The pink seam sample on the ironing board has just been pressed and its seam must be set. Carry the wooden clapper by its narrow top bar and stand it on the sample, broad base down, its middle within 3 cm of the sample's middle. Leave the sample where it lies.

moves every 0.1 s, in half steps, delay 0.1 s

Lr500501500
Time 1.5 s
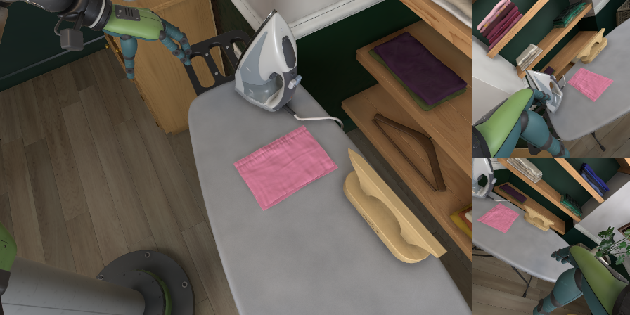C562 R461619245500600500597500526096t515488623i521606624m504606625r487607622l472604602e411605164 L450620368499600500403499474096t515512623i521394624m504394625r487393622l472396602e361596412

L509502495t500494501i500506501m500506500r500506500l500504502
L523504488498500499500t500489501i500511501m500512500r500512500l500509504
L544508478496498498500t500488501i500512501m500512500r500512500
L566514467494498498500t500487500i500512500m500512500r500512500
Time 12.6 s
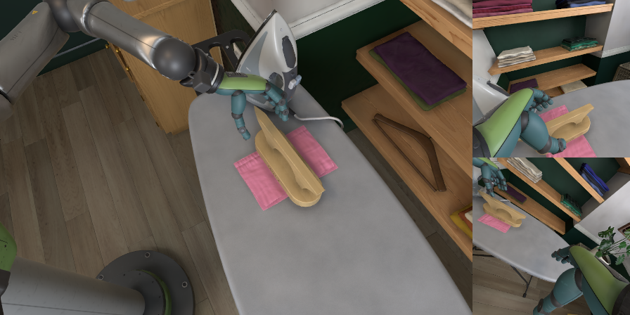C562 R461619245500600500597500526096t515488623i521606624m504606625r487607622l472604602e411605164 L501645345527586458410508457073t515497624i521409626m504409625r488409622l473408608e397611407

done
